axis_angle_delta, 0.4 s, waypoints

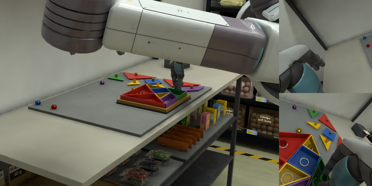R 381 -581 76, -1 0 -100, 41 -91 0, 5, tips 21 39 154, 24 75 155, 9 54 91. L 597 -63 325, -1 0 -100, -100 0 1, 119, tips 22 14 152, 30 -130 154, 6 -130 154. Camera 280 1070 549, 15 -94 -30, -99 -17 2

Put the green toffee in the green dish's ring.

right position: 0.1 0.0 -1.6; gripper: 0.3; thumb: 0.0 0.1 -0.1; index: 0.0 -0.1 -0.1; middle: 0.0 0.0 -0.1
left position: 0.0 0.0 0.0
